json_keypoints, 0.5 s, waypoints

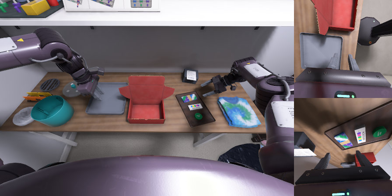R 594 -407 120, 11 63 -77, -99 14 -3, 83. L 451 248 244, 0 -17 -98, -100 0 0, 33. Base. Head 0 54. Camera 128 -2 677, 58 0 -82, 0 -100 0
{"right": {"points": [580.9, -482.4, 212.6, 645.2, -414.6, 121.4, 543.3, -400.0, 118.6]}, "left": {"points": [451.6, 268.6, 362.2, 424.8, 247.7, 244.1, 477.8, 247.8, 243.9]}, "base": [0.0, 0.0, 0.000], "head": [0.002, 0.949]}

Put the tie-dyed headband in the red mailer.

{"right": {"points": [603.7, -372.1, 185.7, 648.0, -335.9, 68.3, 548.9, -364.0, 67.4]}, "left": {"points": [452.6, 270.6, 361.2, 425.5, 249.5, 243.2, 478.6, 249.6, 243.0]}, "base": [-0.1, 0.0, 0.000], "head": [0.000, 0.949]}
